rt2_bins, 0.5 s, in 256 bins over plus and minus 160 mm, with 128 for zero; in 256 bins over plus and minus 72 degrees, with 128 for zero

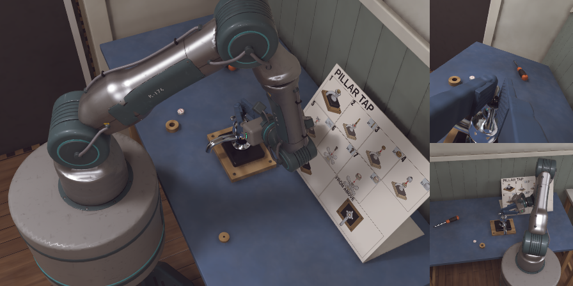R 453 100 1007, -9 96 -28, 100 10 0, 8. Base. Camera 31 -766 2000, 23 60 -77, 93 -37 -1

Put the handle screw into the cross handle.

0 128 128 128 128 128 128 213 128 128 128
